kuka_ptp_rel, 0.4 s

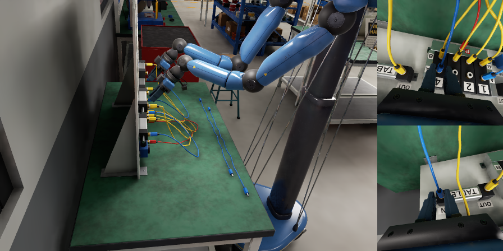R joints 11 17 93 7 -70 -11, 668 -301 180, 64 0 -77, 0 100 0, 22. L joints -35 32 65 -24 -65 39, 668 -103 162, 64 -1 -77, 1 100 0, 22. Torso joints 804. Base. Camera 729 1107 783, -17 -83 -54, -99 15 7

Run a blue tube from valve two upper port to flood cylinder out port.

R: PTP_REL {A1 1.61, A2 -9.59, A3 16.75, A4 0.14, A5 -7.23, A6 0.36}
L: PTP_REL {A1 -4.72, A2 -9.07, A3 19.86, A4 -1.37, A5 -11.96, A6 0.05}
